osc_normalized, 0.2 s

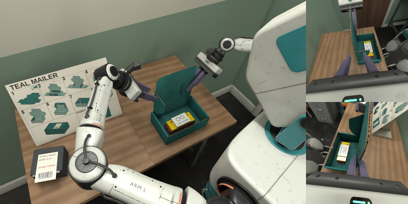R 491 -169 162, 10 63 -77, 99 -16 0, 8. L 525 37 227, -10 -66 -74, -99 15 0, 48. Base. Camera 93 413 890, 46 -42 -78, -63 -77 4

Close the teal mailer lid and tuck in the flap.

[0.000, 0.000, 0.000, 0.000, 0.000, 0.000, 0.92, 0.090, 0.023, 0.197, -0.061, 0.011, 0.004, 0.25, 0.000, 0.000, 0.000]
